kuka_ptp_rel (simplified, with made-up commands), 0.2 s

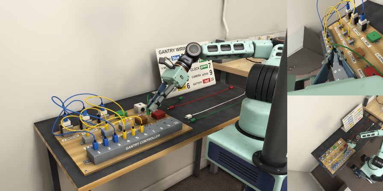R joints 73 84 90 127 -47 50 -37, 388 147 120, -4 76 -64, 97 -13 -21, 13. Torso joints 307. Base. Camera -309 676 514, 76 -53 -37, -58 -82 -1

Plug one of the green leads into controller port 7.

PTP_REL {A1 -0.52, A2 1.33, A3 -0.33, A4 2.78, A5 -3.77, A6 -0.17, A7 -4.47}
GRIP(0.0)
